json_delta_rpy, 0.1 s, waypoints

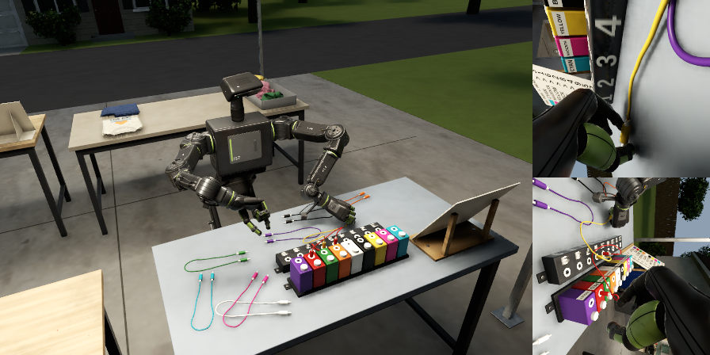R 690 -151 217, 64 27 -72, -38 92 1, 12, tips 15 28 124, 15 66 125, 7 43 74, -10 40 66, -22 39 59. L 540 305 13, -13 75 -65, -98 -18 -1, 10, tips 15 -29 124, 15 -65 125, 6 -44 74, -10 -40 66, -21 -39 60. Base. Camera 1576 -479 935, -81 32 -49, 39 92 -4

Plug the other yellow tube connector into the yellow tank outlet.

{"right": {"position": {"x": 0.5, "y": 0.0, "z": -0.7}, "rotation": {"roll": -0.1, "pitch": 0.0, "yaw": 0.0}, "thumb": {"thumb_x": 0.1, "thumb_y": -0.4, "thumb_z": -1.0}, "index": {"index_x": -0.2, "index_y": -0.3, "index_z": -0.4}, "middle": {"middle_x": 0.0, "middle_y": 0.1, "middle_z": 0.2}, "ring": {"ring_x": 0.0, "ring_y": 0.8, "ring_z": 0.1}, "little": {"little_x": 0.5, "little_y": 0.4, "little_z": -0.8}}, "left": {"position": {"x": -1.5, "y": 1.2, "z": 1.1}, "rotation": {"roll": 0.0, "pitch": -0.1, "yaw": 0.0}, "thumb": {"thumb_x": 0.3, "thumb_y": 0.9, "thumb_z": 0.0}, "index": {"index_x": -0.1, "index_y": 0.6, "index_z": -0.1}, "middle": {"middle_x": -0.3, "middle_y": 0.3, "middle_z": -0.4}, "ring": {"ring_x": 0.3, "ring_y": 0.2, "ring_z": -0.3}, "little": {"little_x": 0.4, "little_y": 0.1, "little_z": -0.1}}}
